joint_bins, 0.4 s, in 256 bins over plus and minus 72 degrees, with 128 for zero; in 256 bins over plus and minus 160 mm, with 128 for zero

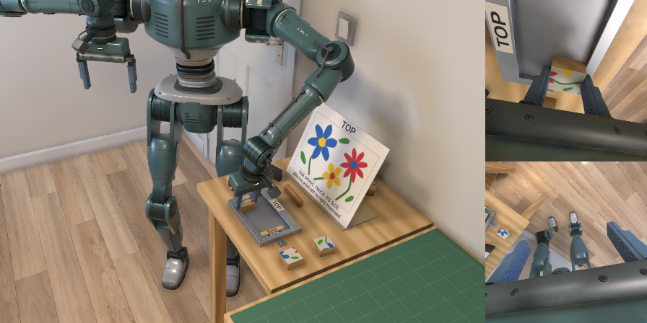R joints 105 39 -88 112 -75 96 -106, 395 -129 1147, 0 0 -100, 0 -100 0, 110. L joints 82 43 -120 88 102 -57 74, 416 228 831, -21 -15 -97, 58 -82 0, 43. Torso joints 476. Base. Camera 1399 326 1666, -81 -9 -58, -13 99 3

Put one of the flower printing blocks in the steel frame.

128 128 128 128 128 128 128 255 128 128 128 128 128 128 128 134 128 128 128 128
